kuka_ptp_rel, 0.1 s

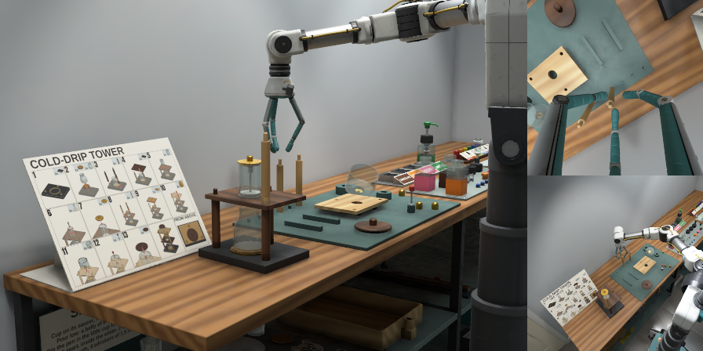R joints 82 42 -92 71 86 -81 15, 682 -346 204, 0 1 -100, 97 26 0, 34, tips 0 -23 199, 20 12 199, -20 12 200. Torso joints 533. Base. Camera -185 1524 518, 43 -88 -19, -90 -44 0

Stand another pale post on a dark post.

PTP_REL {A1 -0.21, A2 -0.39, A3 0.18, A4 -1.55, A5 0.05, A6 0.00, A7 -1.18}
GRIP(33.8)
